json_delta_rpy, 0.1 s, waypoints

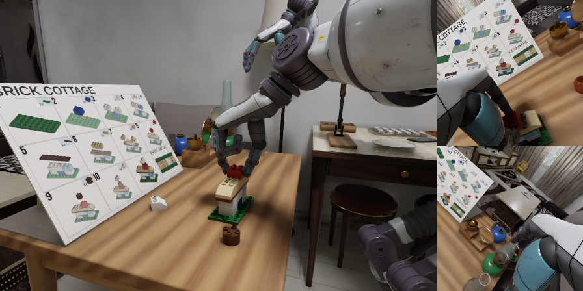R 578 -198 1095, 0 0 -100, 100 0 0, 119, tips 21 -14 152, 30 130 154, 6 130 155. L 676 260 852, 2 -2 -100, -97 23 -2, 12, tips 21 -35 153, 23 -80 155, 9 -55 78. Camera 673 792 1024, 8 -97 -23, -100 -8 1

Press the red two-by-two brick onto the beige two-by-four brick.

{"right": {"position": {"x": 0.9, "y": -0.2, "z": -1.0}, "rotation": {"roll": 0.1, "pitch": 0.1, "yaw": 0.0}, "thumb": {"thumb_x": 0.0, "thumb_y": 0.1, "thumb_z": 0.0}, "index": {"index_x": 0.0, "index_y": -0.1, "index_z": 0.0}, "middle": {"middle_x": 0.0, "middle_y": -0.1, "middle_z": 0.0}}, "left": {"position": {"x": 0.0, "y": 0.9, "z": -7.9}, "rotation": {"roll": 0.0, "pitch": 0.2, "yaw": 0.0}, "grip": 0.00, "thumb": {"thumb_x": 3.1, "thumb_y": -24.8, "thumb_z": -8.4}, "index": {"index_x": 4.4, "index_y": 26.7, "index_z": -9.1}, "middle": {"middle_x": 0.0, "middle_y": 0.0, "middle_z": -0.1}}}
